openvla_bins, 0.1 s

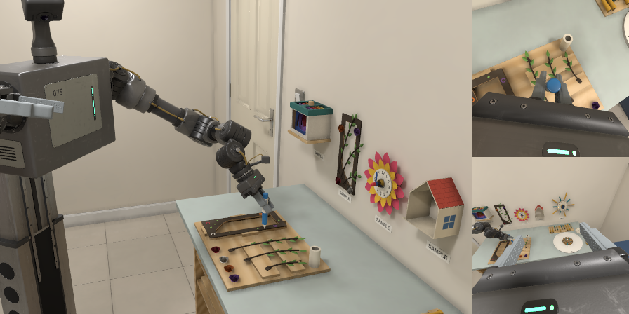R -310 -80 732, 96 11 26, 24 17 -96, 110. L 105 161 1394, 59 81 5, -34 31 -89, 17. Base. Camera 770, 0 -94 -33

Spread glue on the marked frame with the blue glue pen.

128 128 128 128 128 128 255 113 126 139 128 126 127 26 128 128 128
